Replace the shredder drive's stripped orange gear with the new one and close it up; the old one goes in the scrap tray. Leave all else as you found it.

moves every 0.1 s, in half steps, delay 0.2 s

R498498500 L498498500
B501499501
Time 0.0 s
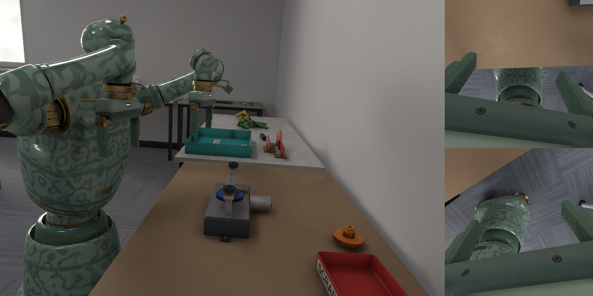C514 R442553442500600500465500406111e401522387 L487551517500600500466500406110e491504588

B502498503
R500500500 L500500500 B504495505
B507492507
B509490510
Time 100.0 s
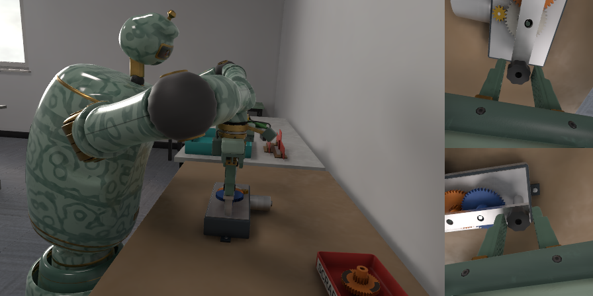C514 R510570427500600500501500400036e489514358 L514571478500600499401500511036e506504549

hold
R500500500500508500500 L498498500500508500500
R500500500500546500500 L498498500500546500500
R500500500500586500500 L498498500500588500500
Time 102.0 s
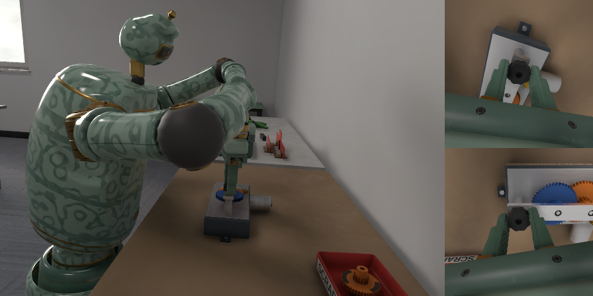C514 R511570427501600500496500600029e492524358 L514571478500600500600500491029e505502548

R494500501500608502500 L498498500500608500500
R496500501500610500500 L498498500500610500500
R496500501500610502500 L498498500500610500500
R496500501500610502500 L498498500500610500500
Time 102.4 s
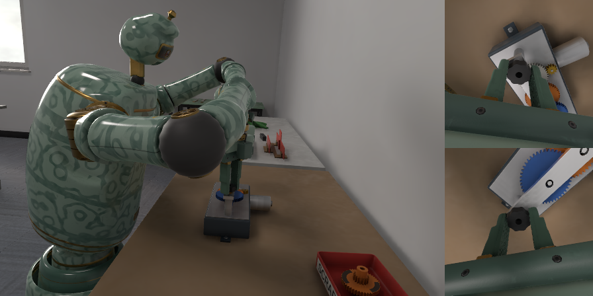C514 R511570427501600500571500571029e493527358 L514571478500600500562500421029e505501548

R496500503500608500500 L498498500500610500500
R496500503500606500500 L498498500500606500500
R496500503500590500500 L498498500500590500500
R498500502500570500500 L498498500500570500500
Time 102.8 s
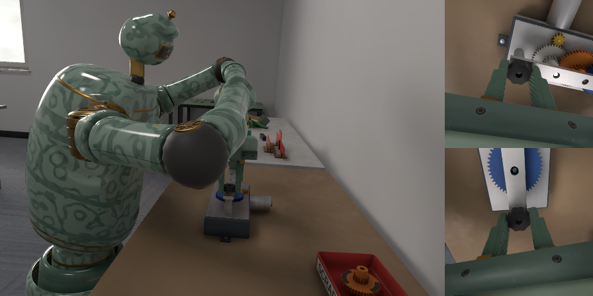C514 R510570427500600500600500497029e494531358 L514571478500600500484500401029e505501548

R498500502500540500500 L498498500500540500500
hold
hold
hold
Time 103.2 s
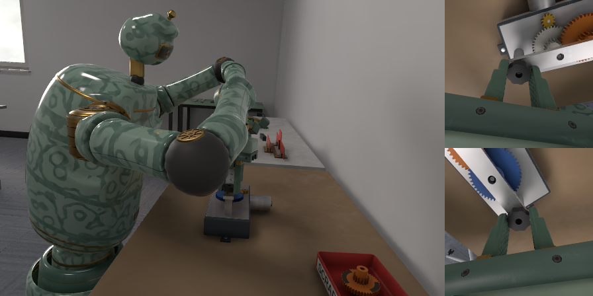C514 R510570427500600500590500456029e495534359 L514571478500600500445500416029e505501549

R498500502500498500510 L498498500500500500510
R498500502500498500508 L498498500500500500507
hold
hold
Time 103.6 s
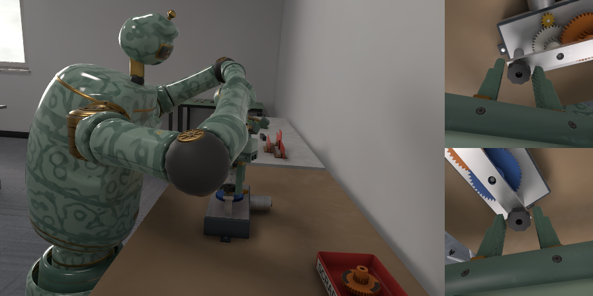C514 R510570427500600500589500455039e495534359 L514571478500600500444500417039e505501548

R500498500500476500500 L500500500500474500500
R498498500500432500500 L500500500500432500500
R498498500500402500500 L498498500500402500500
R498498500500392500500 L498498500500392500500e498496500
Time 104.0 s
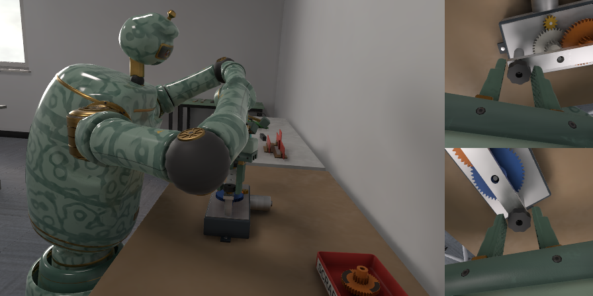C514 R510570428500600500595500468037e495534359 L514571478500600500457500409036e505501548

R498498498500390500500 L498500500500390500500
R500498498500390500500 L498500500500390500500
R500500500500392500500 L500498500500392500500
R498500500500390502500 L500498500500390500500
